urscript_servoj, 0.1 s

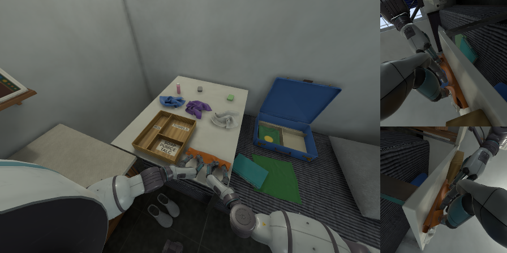R joints 63 48 -104 128 -49 -53 17, 488 -12 46, 95 -2 -31, 2 100 -1, 16, tips 21 39 153, 30 76 154, 6 76 154. L joints -2 44 -24 130 11 -13 -63, 484 130 52, 95 -1 -32, 1 100 0, 16, tips 22 -40 153, 30 -77 154, 6 -77 154. Torso joints 504. Base. Head 22 49. Camera 173 29 690, 61 25 -75, 37 -93 0
servoj([1.0916, 0.8404, -1.8139, 2.2398, -0.8552, -0.9223, 0.3033]) # right
rq_move(220) # right
set_thumb([0.021, 0.039, 0.153]) # right
set_index([0.030, 0.076, 0.154]) # right
set_middle([0.006, 0.076, 0.154]) # right
servoj([-0.0394, 0.7693, -0.4248, 2.2722, 0.1948, -0.2345, -1.1044]) # left
rq_move(220) # left
set_thumb([0.022, -0.040, 0.153]) # left
set_index([0.030, -0.077, 0.154]) # left
set_middle([0.006, -0.077, 0.154]) # left
set_torso([0.504])
set_base([0.000, 0.000, 0.0000])
set_head([0.3829, 0.8492])

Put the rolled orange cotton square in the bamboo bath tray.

servoj([1.1085, 0.8529, -1.8151, 2.2834, -0.7685, -0.9260, 0.2756]) # right
rq_move(219) # right
set_index([0.030, 0.076, 0.155]) # right
set_middle([0.006, 0.077, 0.154]) # right
servoj([-0.0416, 0.7995, -0.4236, 2.3112, 0.2269, -0.2949, -1.0757]) # left
set_base([0.000, 0.000, -0.0001])
